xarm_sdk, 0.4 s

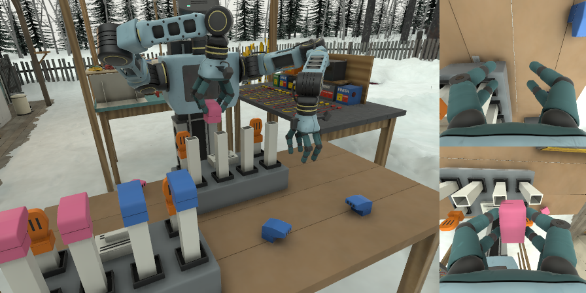R 448 -110 316, -12 -11 -99, 4 -99 11, 34, tips 19 -25 130, 19 25 131, -19 25 131, -19 -25 130. L 529 162 142, 0 -1 -100, 100 -7 0, 52, tips 19 34 131, 19 -34 131, -19 -34 131, -19 34 131. Base. Camera 1124 -362 505, -85 34 -40, 39 92 -4
right.set_servo_cartesian([448.4, -110.0, 316.2, 173.8, 7.0, 1.7])
right.set_gripper_position(258)
right.move_thumb(18.7, -25.2, 129.8)
right.move_index(18.6, 25.0, 130.7)
right.move_middle(-18.6, 25.0, 130.7)
right.move_ring(-18.6, -25.2, 130.4)
left.set_servo_cartesian([529.4, 161.6, 141.5, -179.9, 0.4, 86.2])
left.set_gripper_position(396)
left.move_thumb(18.5, 34.0, 131.0)
left.move_index(18.6, -34.2, 130.9)
left.move_middle(-18.6, -34.2, 130.9)
left.move_ring(-18.6, 33.9, 131.1)
base.move(0.0, 0.0, 0.0)

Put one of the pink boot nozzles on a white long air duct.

right.set_servo_cartesian([450.2, -78.3, 289.6, 173.5, 7.4, 0.1])
right.set_gripper_position(145)
right.move_thumb(18.7, -5.2, 122.9)
right.move_index(18.6, -5.7, 117.1)
right.move_middle(-18.6, -5.7, 117.1)
right.move_ring(-18.6, 6.0, 117.3)
left.set_servo_cartesian([502.9, 199.9, 109.9, -179.6, -0.2, 100.1])
left.set_gripper_position(400)
left.move_thumb(18.6, 34.2, 131.0)
left.move_index(18.6, -34.6, 130.9)
left.move_middle(-18.6, -34.0, 131.5)
left.move_ring(-18.6, 33.9, 131.2)
base.move(0.1, 0.1, 0.0)
